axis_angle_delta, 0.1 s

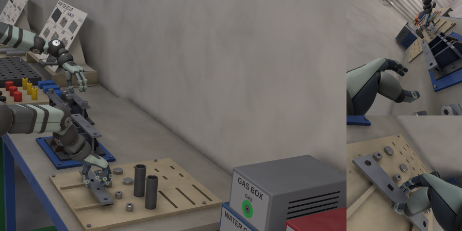R 433 -417 895, 0 0 -100, 98 -19 0, 30, tips 12 17 104, 19 60 105, 5 60 105, -8 34 52. L 635 103 1020, 7 -34 -94, -19 92 -34, 50, tips 13 -8 104, 20 -71 105, 5 -71 106, -8 -34 55. Base. Camera -308 -1729 1645, 58 75 -33, 80 -59 7

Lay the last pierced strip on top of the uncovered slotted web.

right position: 0.5 2.8 3.5; rotation: 0.26 -0.07 0.96 0.3; gripper: 1.6; thumb: 0.3 2.6 -0.8; index: -0.1 -1.4 -0.3; middle: 0.0 -1.2 -0.4; ring: 0.0 0.0 -0.1
left position: 0.0 0.0 0.0; rotation: -1.00 -0.03 0.00 0.1; thumb: 0.0 0.0 0.0; index: 0.0 0.0 0.0; middle: 0.0 0.0 0.0; ring: 0.0 0.0 -0.1
base: 0.0 0.0 0.0
